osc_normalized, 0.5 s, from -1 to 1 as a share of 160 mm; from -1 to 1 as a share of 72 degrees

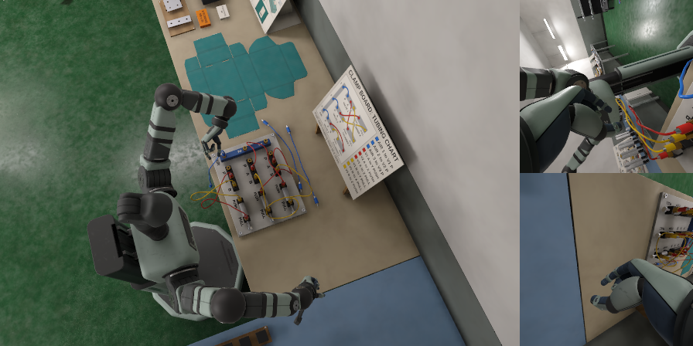R 502 -344 937, 63 -38 -68, -18 78 -60, 13, tips 13 22 105, 13 58 106, 5 36 62, -8 34 56. L 305 263 989, -6 -81 -58, 99 2 -13, 13, tips 13 -22 104, 13 -57 106, 6 -37 62, -8 -34 55. Base. Camera 330 -370 2408, 8 33 -94, 94 -33 -4

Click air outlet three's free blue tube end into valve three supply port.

[-0.036, 0.003, 0.020, 0.000, -0.005, 0.000, 0.67, 0.000, 0.000, 0.000, 0.000, 0.000, 0.000, 0.000, 0.000, 0.000, 0.000, 0.000, 0.000, -0.039, 0.001, 0.010, 0.000, -0.003, 0.000, 0.68, 0.000, 0.000, 0.000, 0.000, 0.000, 0.000, 0.000, 0.000, 0.000, 0.000, 0.000, 0.000, -0.355, 0.022, 0.000]
